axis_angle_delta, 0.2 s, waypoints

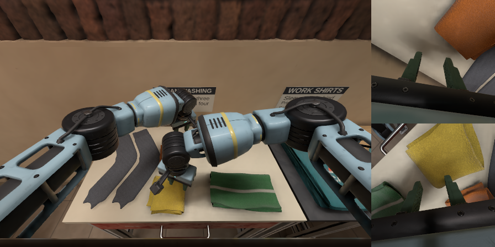R 355 25 902, 0 0 -100, 39 92 0, 43. L 611 20 901, 15 8 -98, -48 88 0, 43. Base. Head 0 44. Camera 139 -1 1411, 72 0 -69, 0 -100 0

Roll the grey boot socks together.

right position: 0.0 0.1 0.0; rotation: -1.00 -0.09 -0.01 0.1
left position: 0.0 0.1 0.0; rotation: -1.00 -0.06 -0.05 0.1
base: 0.2 2.8 0.1
